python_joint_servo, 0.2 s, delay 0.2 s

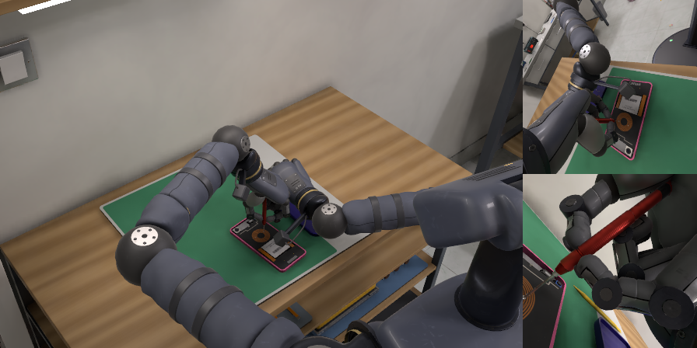R joints 68 18 -91 89 -20 -64 82, 689 13 835, 77 -5 -64, 62 31 72, 0, tips 35 65 102, 21 42 64, 5 40 64, -10 38 59, -22 38 55. L joints 91 30 -92 79 113 -73 -63, 563 85 846, 12 15 -98, 29 94 18, 0, tips 18 -36 107, 18 -57 108, 6 -45 63, -11 -43 56, -22 -42 51. Torso joints 559. Base. Camera -283 470 1796, 69 -31 -66, -39 -92 2
right.servo_j([1.185, 0.320, -1.589, 1.553, -0.356, -1.110, 1.426])
right.gripper.move(0.000)
right.move_thumb(0.035, 0.065, 0.102)
right.move_index(0.021, 0.042, 0.064)
right.move_middle(0.005, 0.040, 0.064)
right.move_ring(-0.010, 0.038, 0.059)
right.move_little(-0.022, 0.038, 0.055)
left.servo_j([1.584, 0.516, -1.599, 1.372, 1.966, -1.267, -1.105])
left.gripper.move(0.000)
left.move_thumb(0.018, -0.036, 0.107)
left.move_index(0.018, -0.057, 0.108)
left.move_middle(0.006, -0.045, 0.063)
left.move_ring(-0.011, -0.043, 0.056)
left.move_little(-0.022, -0.042, 0.051)
torso.move(0.559)
base.move(0.000, 0.000, 0.000)

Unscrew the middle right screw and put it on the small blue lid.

right.servo_j([1.179, 0.318, -1.592, 1.547, -0.364, -1.107, 1.432])
right.move_thumb(0.034, 0.065, 0.102)
right.move_index(0.021, 0.042, 0.065)
right.move_little(-0.022, 0.037, 0.055)
left.servo_j([1.588, 0.534, -1.619, 1.405, 1.941, -1.212, -1.002])
left.move_thumb(0.018, -0.042, 0.104)
left.move_index(0.019, -0.052, 0.106)
left.move_ring(-0.011, -0.043, 0.055)
left.move_little(-0.021, -0.042, 0.051)
torso.move(0.563)
